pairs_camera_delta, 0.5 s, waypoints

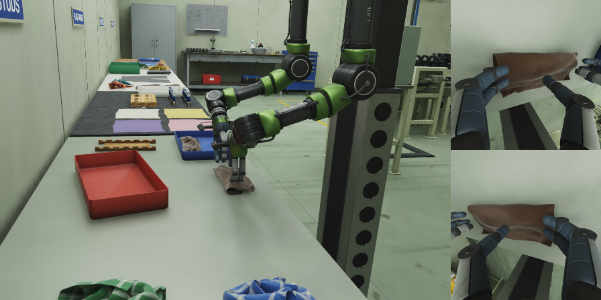R -12 26 1441, 6 99 -12, -20 13 97, 55, tips 0 -37 146, 12 36 146, -12 36 147. L 26 68 1283, -12 76 64, -17 -65 74, 56, tips 0 37 145, 12 -36 146, -12 -36 146. Base. Camera 1316, 4 -96 -29

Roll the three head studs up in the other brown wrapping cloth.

R: position x=-1 y=+11 z=+2 grip=+1 thumb thumb_x=+0 thumb_y=+0 thumb_z=+0 index index_x=+0 index_y=+0 index_z=+0 middle middle_x=+0 middle_y=+0 middle_z=+0 | L: position x=-2 y=+13 z=+4 grip=+1 thumb thumb_x=+0 thumb_y=+0 thumb_z=+0 index index_x=+0 index_y=+0 index_z=+0 middle middle_x=+0 middle_y=+0 middle_z=+0 | base forward=+0 left=+0 turn_left=+0.0
